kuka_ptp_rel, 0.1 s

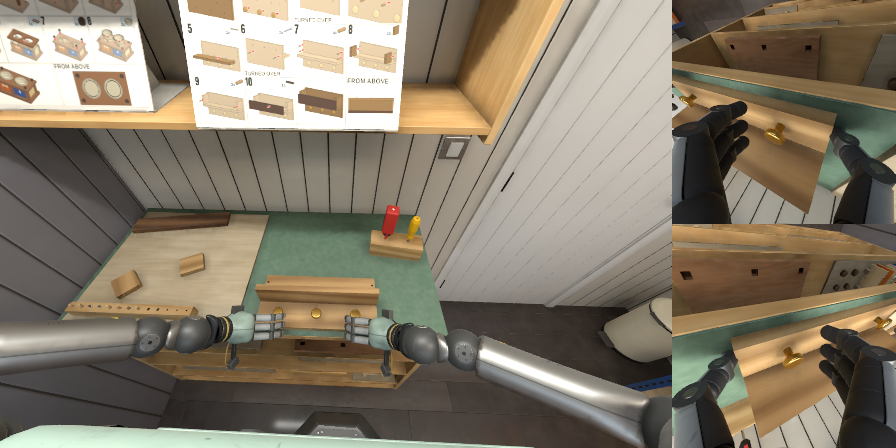R joints 19 49 -69 117 -14 -39 0, 408 -66 904, 43 46 -78, -22 89 40, 95, tips 0 -63 143, 23 49 146, 0 50 147, -23 50 147. L joints 55 70 -114 116 1 -16 8, 407 220 904, 43 -47 -77, 23 88 -41, 95, tips 0 62 143, 23 -50 147, 0 -50 147, -23 -49 146. Torso joints 916. Base. Head 2 47. Camera 132 4 1642, 68 3 -73, 4 -100 0

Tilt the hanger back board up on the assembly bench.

R: PTP_REL {A1 4.05, A2 -0.01, A3 0.68, A4 1.24, A5 -9.42, A6 0.15, A7 9.54}
R: GRIP(80.2)
R: SET_thumb({thumb_x 0.0, thumb_y 2.1, thumb_z -0.7})
L: PTP_REL {A1 3.17, A2 0.85, A3 1.14, A4 1.61, A5 -6.92, A6 0.34, A7 4.96}
L: GRIP(79.4)
L: SET_thumb({thumb_x 0.0, thumb_y -1.6, thumb_z -0.5})
SET_base({forward 0.5, left 0.0, turn_left 0.00})
